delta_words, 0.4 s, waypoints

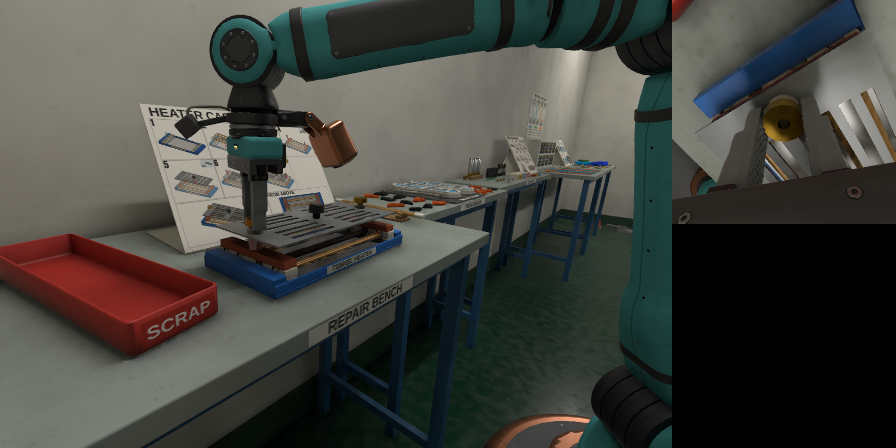R -118 125 493, 0 100 0, -52 0 85, 27. Camera 217, 1 25 97, 100 -3 0

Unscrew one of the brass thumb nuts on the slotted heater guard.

R up 1 ccw 48 close 27
